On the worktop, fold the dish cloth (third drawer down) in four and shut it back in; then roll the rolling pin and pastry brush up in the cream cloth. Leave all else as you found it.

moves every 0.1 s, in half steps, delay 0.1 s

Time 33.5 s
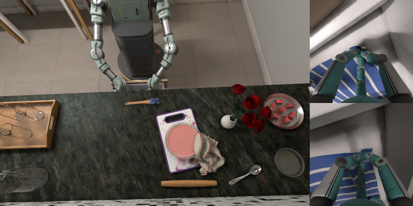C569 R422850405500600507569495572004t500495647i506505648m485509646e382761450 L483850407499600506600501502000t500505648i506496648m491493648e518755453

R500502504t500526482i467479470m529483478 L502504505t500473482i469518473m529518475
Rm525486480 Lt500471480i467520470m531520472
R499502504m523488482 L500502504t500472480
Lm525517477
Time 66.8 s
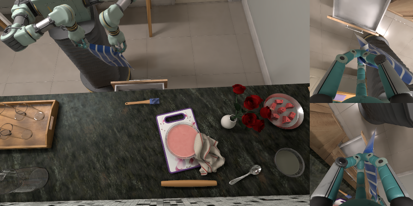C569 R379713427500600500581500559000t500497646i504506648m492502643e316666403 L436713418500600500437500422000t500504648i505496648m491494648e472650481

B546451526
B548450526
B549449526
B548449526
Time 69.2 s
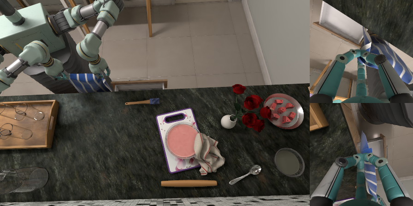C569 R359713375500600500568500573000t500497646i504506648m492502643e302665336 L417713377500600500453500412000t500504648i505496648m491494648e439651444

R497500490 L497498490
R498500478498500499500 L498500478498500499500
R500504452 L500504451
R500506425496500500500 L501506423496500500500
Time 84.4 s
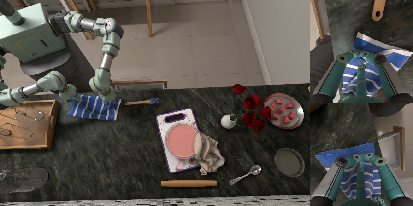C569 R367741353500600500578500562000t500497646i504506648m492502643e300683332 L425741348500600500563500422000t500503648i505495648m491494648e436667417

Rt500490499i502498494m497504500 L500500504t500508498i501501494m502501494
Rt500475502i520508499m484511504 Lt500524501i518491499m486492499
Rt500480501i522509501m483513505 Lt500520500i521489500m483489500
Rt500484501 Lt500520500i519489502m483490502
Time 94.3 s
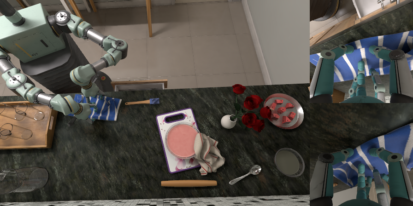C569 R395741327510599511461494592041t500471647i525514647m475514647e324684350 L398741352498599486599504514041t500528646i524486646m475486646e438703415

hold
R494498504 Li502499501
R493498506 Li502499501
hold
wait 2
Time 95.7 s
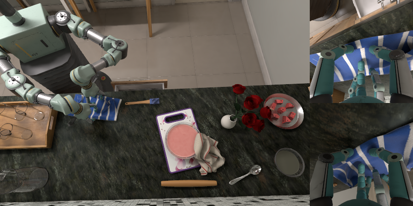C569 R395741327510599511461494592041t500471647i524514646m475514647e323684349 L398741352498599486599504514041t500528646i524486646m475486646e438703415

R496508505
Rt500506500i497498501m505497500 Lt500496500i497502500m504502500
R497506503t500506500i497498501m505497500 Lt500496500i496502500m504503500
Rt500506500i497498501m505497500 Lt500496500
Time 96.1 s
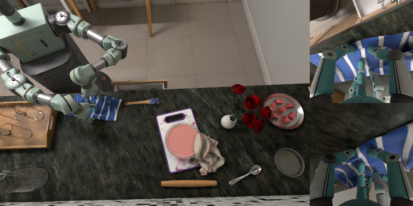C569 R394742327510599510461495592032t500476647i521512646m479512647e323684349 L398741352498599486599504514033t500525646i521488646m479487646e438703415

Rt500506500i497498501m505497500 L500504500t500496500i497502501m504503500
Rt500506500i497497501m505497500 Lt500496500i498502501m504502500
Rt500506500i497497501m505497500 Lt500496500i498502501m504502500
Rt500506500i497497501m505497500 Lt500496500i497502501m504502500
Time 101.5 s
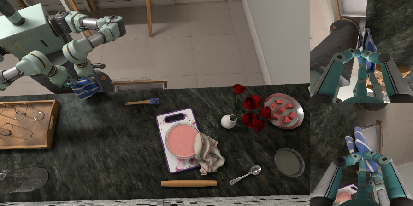C569 R378703362512599512567483572004t500493647i511506647m493507648e304661339 L401703369485599505552512416000t500507646i507495646m493498647e440669424

R491550555514538503500 L500550522512538503500
R492570542509530504500 L500570515510530502500
R493588517504520501500 L499588502504520501500
R495598491499512502500 L500598483497512501500
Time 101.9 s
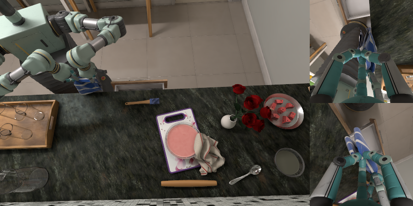C569 R377710371513598516582480554004t500493647i511506647m493508648e305669337 L402710372485598515533519407000t500507645i507495646m493498647e440671424

R497592460492506499500 L499594459492504499500
R498580435487502499500t500514492i482490489m518486487 L499582433486502499500
R498564413481500499500t500517490i479488486m521484484 L499566411481500499500e484552453
R498554398478500500500t500519488i476487483m524483481 L499552399479500498500e478546446
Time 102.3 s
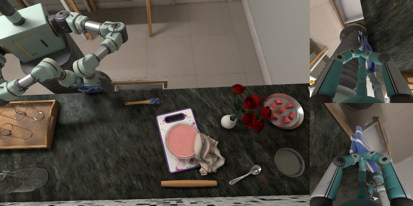C569 R377725367514598513584481550004t500493647i511506647m493508648e304679334 L402725367486598514528517406000t500507645i507495646m493498647e441680421

R499544390478500500500t500521486i474485480m526481478 L500542390478500500500
R500536386479500498500t500524484i471484477m529480474 L500536386479500498500
R500528382481500499500t500526482i469482474m531478471 L501530384481500499500
R500524380483500500500 L499526383484500498500
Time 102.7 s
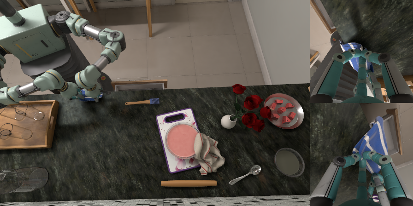C569 R377733350514599503584487552003t500494647i510506647m493508648e301680333 L402733350486599503528507404000t500507645i507495646m493498647e437686413

R499522383487500499500 L500522386486500499500
R499520390489500500500 L500522392487500499500
R498522409 L499524409492500499500
R498522428t500523485i471484478m528480475 L500524429
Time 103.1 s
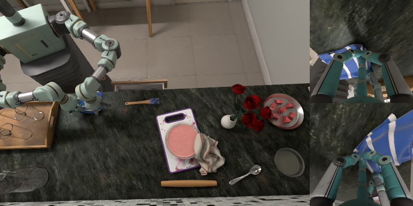C569 R378737332514599496584490553003t500494647i510506647m493508648e299681332 L403737332486599496528500404000t500507645i507495646m493498647e430688402

R499520454500500500500t500525482i469482474m531478471 L499520454
R497516475t500520487i474485481m525481479 L499516476501500498500
R497510490t500514492i482490489m518486487
Rt500515492i481489488m519485486 L499504497
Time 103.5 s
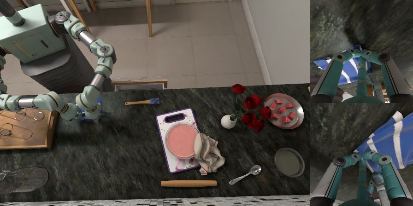C569 R378741322514599495584491553003t500494647i510506647m494508648e299683332 L403741323486599494528498404000t500507645i507495646m493498647e425689395

Rt500517490i478487485m522483483
Rt500520488i475486482m524482480
Rt500522486i472484479m527480477
Rt500524483i470483475m530479473
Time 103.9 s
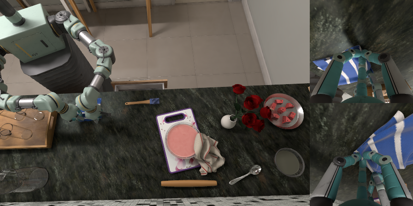C569 R378741322514599495584491553003t500494647i510506647m494508648e299684332 L403741322486599495528499404000t500507645i507495646m493498647e424689394

R497498501500500500500t500525482i469482474m531478471 L497498501
hold
hold
hold
R497498501 L497498501
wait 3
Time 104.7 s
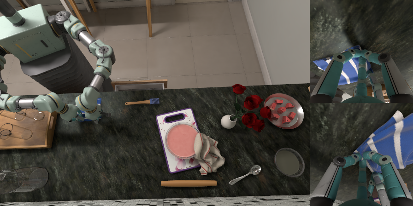C569 R378741321514599495584491553003t500494647i510506647m494508647e299683332 L403741322486599495528499404000t500507645i507495646m493498647e424689394

hold
Rt500520486i473484479m526481477 Lt500481487i475515479m527513477
Rt500504494i488493491m510490490 Lt500496495i491506491m511504490
Rt500487500i506503499m491501498 Lt500513500i509496499m492493498
Rt500482500i511507500m485505499 Lt500518501i515492501m486489500
Rt500482502i513509502m483507501 Lt500519503i517491503m484487502
Rt500487501i509506502m489506502 Lt500509501i510494502m488492502
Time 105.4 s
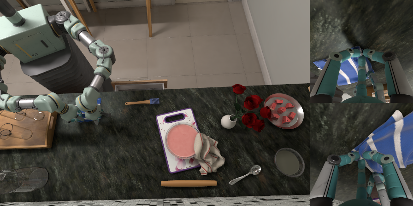C569 R378741321514599495584491553015t500484646i514507645m488507645e300684332 L403741322486599495528499404014t500517645i512493645m488494644e424689394

Rt500491501i504503501m495503501 Lt500502501i505497501
Ri501501500m500501500 Lt500499500i503498501m500500501
R496496500t500498500i498499499m502499499 L497496501i503499501m501501500
R496494500t500506499i493496498m507496498 L499492502i503499501
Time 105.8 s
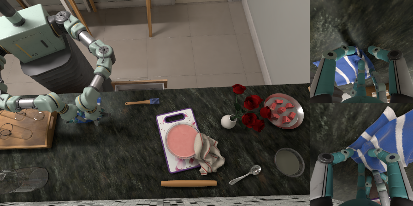C569 R378741322514599495584491553037t500471646i522513647m478513647e300683332 L403741322486599495528499404035t500526647i521488646m477486646e424689394

R494484500t500511497i487493495m512493495 L500482500
R493470497t500516494i483490491m517490491 L501466498m501500500
R493456497t500511496i488493494m511493494 L501454496i501500500
R491448496t500493504i512506505m489506505 L501446496i499501500
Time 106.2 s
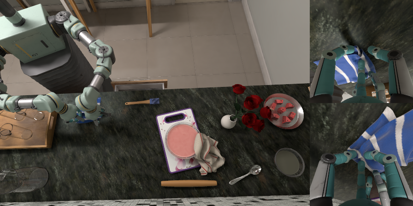C569 R378739321514599495584491553013t500482643i510506642m489506642e299682332 L404739322486599495528499404036t500525646i523487647m478487646e424688394

R493452497t500489505 L501452498
R493460497 L501460498
R496474499 L500474500i499500500
hold
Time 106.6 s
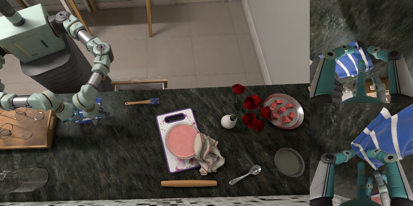C569 R377732320514599495584491553030t500476646i520511646m480511646e299678332 L404732321486599495528499404035t500525646i522488647m478487646e423683394

hold
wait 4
R497498501
hold
hold
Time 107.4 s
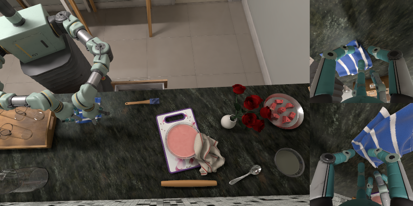C569 R377731320514599495584491553034t500475646i522512647m478512647e299677332 L404730321486599495528499404035t500525646i522487647m478487646e422682393

R497502501t500499500i501501500 L497502503500498500500m499500500
R497506503503498499500 L494506504502498501500
R494514504503496499500 L493514508502496501500
R491522505504494500500 L489522511504494501500
R489532506504492500500 L487532516504490500500
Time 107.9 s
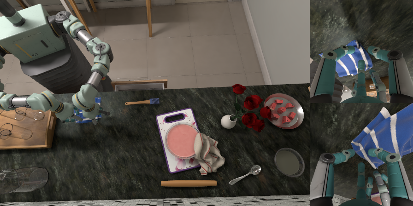C569 R377733320514599496583490554035t500474646i523513647m478512647e298678332 L404733321486599496529500404035t500525646i522487647m478487646e423683394

R489540506506490500500 L486538518506490500500
R489540506506490500500 L486540518506490500500
R491536507504490500500 L487536516504490500500
R491526505504492501500 L489526513504492500500
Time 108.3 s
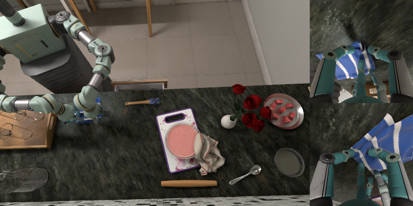C569 R376738321514599500581489558035t500474646i523513647m478512647e298682331 L402738324486599498534503406035t500525646i522487647m478487647e424686394

R493518506502494501500 L492518510
R494508504
L496504505
Li501499500
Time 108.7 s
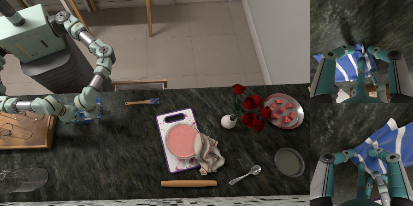C569 R375741322514599501579488560035t500475646i523513647m478512647e297684330 L402741325486599499537504407035t500525646i521488647m478487646e424689395

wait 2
R497500501t500499501 Li502498501
hold
R497502501 Li503498501
L497502501i503497501
Rt500498501 Li503497502
Rt500503501i496498500m504498500 L497504501t500496500i499500501m503502500
R499504502t500504501i495497500m505498500 Lt500495500i498501501m504502500
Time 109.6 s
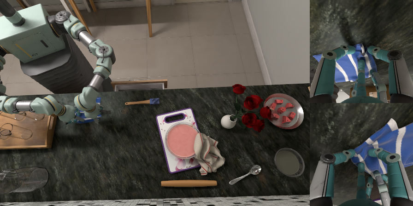C569 R375741322514599501579488560034t500476646i522513647m478512647e297684330 L401741325486599499537504407034t500525646i521488646m478487646e424689395

Rt500505500m505497500 Li497501501m504502500
Rt500505500i495497500m505497500 Lt500495500i497501501m504502500
Rt500505500i495497500m505497500 Lt500495500i497501501m504502500
Ri495497500m505497500 Lt500495500i498502501m504502500
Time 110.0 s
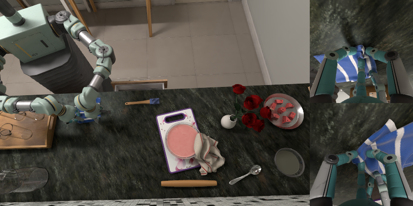C569 R375741322513599501579488560021t500482646i517510647m484510647e297684330 L401741325486599499537504407024t500519646i517490646m482490647e424689395

Rt500504500i495497499m505497499 Lt500495500i498502501m504503500
Rt500505500i495497499m505497499 L496504500t500495500i498502501m504503500
Ri495497500m505497499 Lt500495500i498502501m505503500
R497504501t500505500m505497500 Lt500495500i498502501m505503500
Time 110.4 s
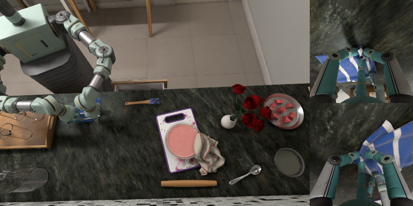C569 R375742322514599501579488560012t500487647i512507647m488508647e297684330 L401741325486599499537504407014t500513647i513492646m486492647e424689395

Rt500505500i495497500m505496499 Lt500495500i498502501m506503500
R497504501t500506500i499499500m502498499 Lt500494500i497502501m506503499
Rt500505499i499499499 Lt500494499i496502500m507504498
Rt500511494i486491492m516490491 Lt500493499i496503500m503501498
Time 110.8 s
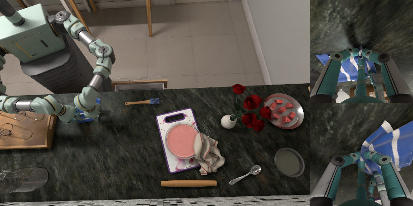C569 R375741322514599501579488560009t500491648i511507648m488507648e297684330 L401741325486599499537504407007t500509648i511493647m489494648e424689394

Rt500519487i475485482m528484481 Lt500492496i493504497m510505495
Rt500525482i468481473m535480471 L499504502t500483490i482511488m522513486
Rm533480472 Lt500474483i472517477m532519475
Rt500524484i469481474 Lt500472481i470519474m534520471
hold
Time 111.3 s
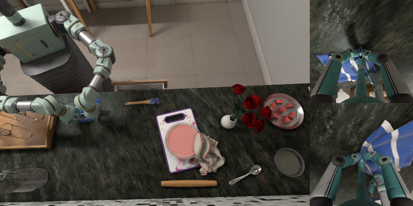C569 R375742322514599501579488560004t500493646i509506646m490507647e297684330 L401741325486599499537504407004t500507647i508493646m490494648e424689394

Li471519475
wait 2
R497496503 L500496506
R495486507 L498486510
R496466516 L500466517
R494444526 L499446525m533520472
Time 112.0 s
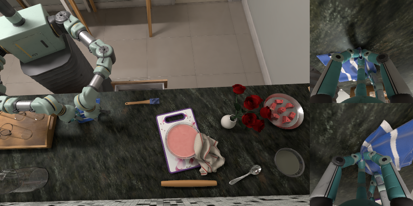C569 R375741322514599502579488560004t500493646i509506646m490507647e297684330 L401741325486599499537504407003t500507647i508493646m490494648e424689395

R490422535 L494422536498498499500
R483408543500498500500 L486410546498496499500
R470404548500494500500 L472404555498492499500
R456408551502490501500 L458408563500488500500
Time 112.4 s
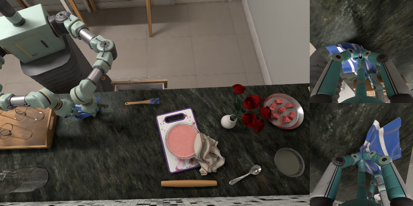C569 R374730327514599501579488561004t500493646i509506646m490507647e296678331 L400730331486599498538503407003t500507647i508493646m490494648e427683398

R439416555502486501500 L438416570500484500500
R428422557502482501500 L422420577502480501500
R418424560500478500500 L412426581502478501500
R413426562500478500500 L408426584500478500500
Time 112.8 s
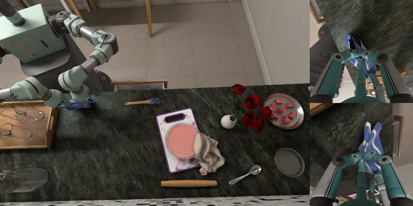C569 R366717336514599503574488566004t500493646i509506646m490507647e289669330 L391717341487599496545503411003t500507647i508493646m491494648e430677403

R411428562500476500500 L406428585500476500500
R413430562502476501500 L407428583500476500500
R420436556502478501500 L414436576502478501500e483478484
R431444550501482503500 L424444567502482501500e481482482
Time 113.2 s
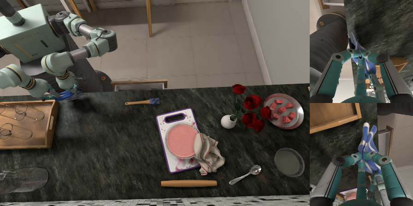C569 R353706345514599504565488575004t500493646i509506646m490507647e278662329 L378706354487599494556503417003t500507647i508493646m491494648e430673405

R447458537499486502500 L443458551502486501500
R462470526499490502500 L460470536502490501500
L477482521
hold
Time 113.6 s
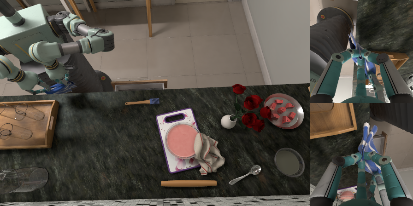C569 R345700351513599505559488580004t500493646i509506646m490507647e272657329 L369700361488599494562503422003t500506647i508493646m491494648e428670403

L493494506
R497498503
hold
hold
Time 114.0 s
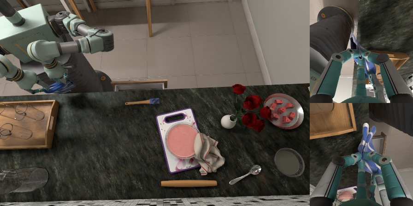C569 R344699351512599506558488580004t500493646i509506646m490507647e271657329 L368699362487599494563503422003t500507647i508493646m491494648e427669402

hold
hold
B497503498
B491510495
B484519492
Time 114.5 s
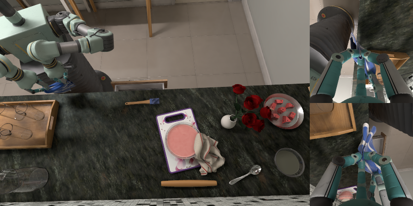C569 R344699351512599506558488580004t500493646i509506646m490507647e271656330 L368699362488599495563504422003t500507647i508493646m491494648e427669403

B477527489
B471534485
B465541482
R501498503500500500500 B461546480
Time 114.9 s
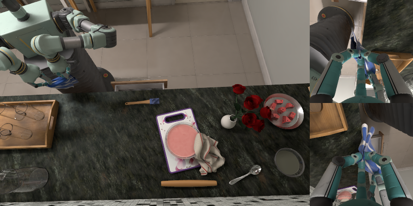C569 R346699362513599505561488578004t500493646i509506646m490507647e273656343 L371699372487599495560504420003t500507647i508493646m491494648e432669411

B458550478
B456553476
B455555476
B454555476
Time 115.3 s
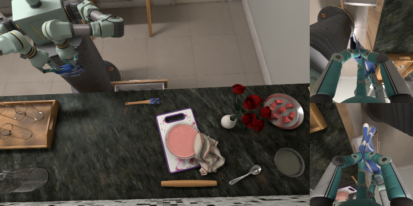C569 R353699383513599505566488574004t500493646i509506646m490507647e279657368 L378699392487599496555504417003t500507647i508493646m491494648e441669426

B455554476
B457551477
B460548479
B464543482
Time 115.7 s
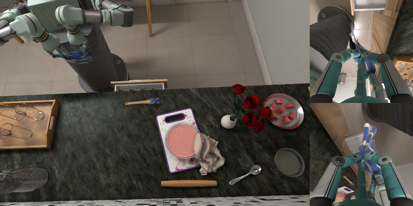C569 R362699406513599504571488570004t500493646i509506646m490507647e286657396 L388699413487599496549504413003t500506647i508493646m491494648e453669443

B469537484
B475529487
B481522490
B488514493
